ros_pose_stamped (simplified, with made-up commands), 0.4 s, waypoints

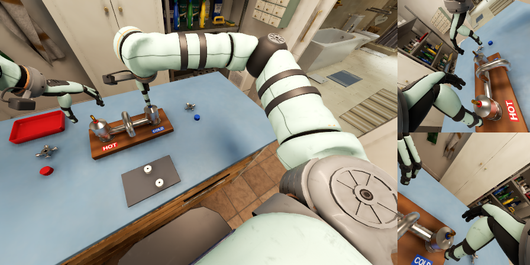R 559 -94 161, 0 0 -100, 98 -18 0, 72, tips 13 -3 104, 20 82 105, 5 82 105. L 559 85 161, 0 0 -100, -57 82 0, 71, tips 13 2 105, 20 -81 105, 5 -81 105. Base. Camera 149 -41 466, 49 -36 -79, -49 -87 8
right_pose: {position: {x: 0.5591, y: -0.0940, z: 0.1613}, orientation: {x: -0.769, y: -0.639, z: 0.000, w: 0.001}}
right_gripper: {position: 0.0718}
right_thumb: {thumb_x: 0.0127, thumb_y: -0.0028, thumb_z: 0.1042}
right_index: {index_x: 0.0197, index_y: 0.0816, index_z: 0.1054}
right_middle: {middle_x: 0.0055, middle_y: 0.0817, middle_z: 0.1051}
left_pose: {position: {x: 0.5586, y: 0.0847, z: 0.1608}, orientation: {x: 0.297, y: -0.955, z: 0.000, w: 0.001}}
left_gripper: {position: 0.0709}
left_thumb: {thumb_x: 0.0127, thumb_y: 0.0024, thumb_z: 0.1045}
left_index: {index_x: 0.0199, index_y: -0.0813, index_z: 0.1052}
left_middle: {middle_x: 0.0053, middle_y: -0.0809, middle_z: 0.1055}
base: {forward: 0.0000, left: 0.0000, turn_left: 0.000}

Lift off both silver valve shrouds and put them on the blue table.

right_pose: {position: {x: 0.5601, y: -0.0950, z: 0.0921}, orientation: {x: -0.769, y: -0.639, z: 0.000, w: 0.002}}
right_gripper: {position: 0.0617}
right_thumb: {thumb_x: 0.0129, thumb_y: 0.0026, thumb_z: 0.1042}
right_index: {index_x: 0.0196, index_y: 0.0765, index_z: 0.1054}
right_middle: {middle_x: 0.0055, middle_y: 0.0767, middle_z: 0.1051}
left_pose: {position: {x: 0.5595, y: 0.0859, z: 0.0906}, orientation: {x: 0.297, y: -0.955, z: 0.001, w: 0.001}}
left_gripper: {position: 0.0606}
left_thumb: {thumb_x: 0.0130, thumb_y: -0.0024, thumb_z: 0.1049}
left_index: {index_x: 0.0208, index_y: -0.0759, index_z: 0.1053}
left_middle: {middle_x: 0.0052, middle_y: -0.0761, middle_z: 0.1055}
